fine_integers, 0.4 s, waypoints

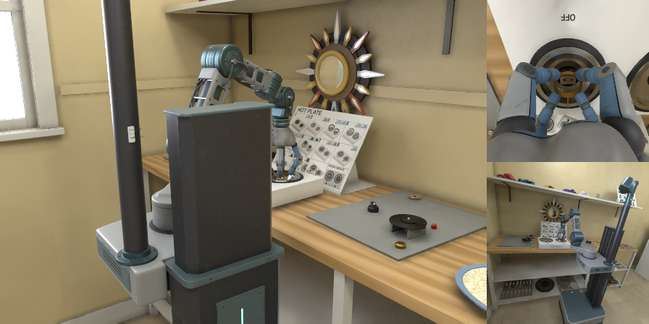R 247 -489 87, 0 0 -100, 73 -68 0, 47, tips 0 -32 156, 32 0 156, 0 34 156, -34 0 156. Base. Camera -908 457 505, 80 -54 -25, -57 -82 -2
24746,-48938,8734,28785,12502,-7,4668,0,-3196,15564,3197,0,15592,0,3372,15617,-3372,0,15624,0,0,0

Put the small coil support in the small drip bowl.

24749,-48964,7777,28788,12506,-5,3182,0,-2214,15178,1697,100,14992,-300,1372,14817,-1474,100,14825,-2,0,-1
